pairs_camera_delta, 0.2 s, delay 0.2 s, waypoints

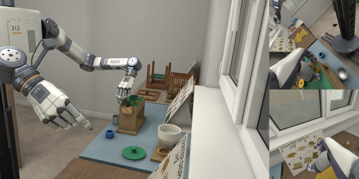R -129 77 545, 58 61 54, 49 26 -83, 40, tips 15 9 124, 15 85 125, 6 44 74, -10 40 66, -22 39 59. L -68 59 1235, -5 96 28, 43 -23 87, 45, tips 14 -12 125, 24 -73 126, 6 -73 126, -10 -40 66, -21 -39 60. Base. Camera 585, 5 -96 -28

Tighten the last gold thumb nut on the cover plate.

R: position x=-1 y=+0 z=+0 rotation rx=+0.0 ry=+0.0 rz=-0.1 grip=-1 thumb thumb_x=+0 thumb_y=-1 thumb_z=+0 index index_x=+0 index_y=+0 index_z=+0 middle middle_x=+0 middle_y=+0 middle_z=+0 ring ring_x=+0 ring_y=+0 ring_z=+0 little little_x=+0 little_y=+0 little_z=+0 | L: position x=+4 y=-4 z=+9 rotation rx=-0.2 ry=+0.2 rz=+0.1 grip=-9 thumb thumb_x=-3 thumb_y=-10 thumb_z=-1 index index_x=+0 index_y=-2 index_z=+0 middle middle_x=+0 middle_y=+0 middle_z=+0 little little_x=+0 little_y=+1 little_z=-1 | base forward=+0 left=+0 turn_left=+0.0
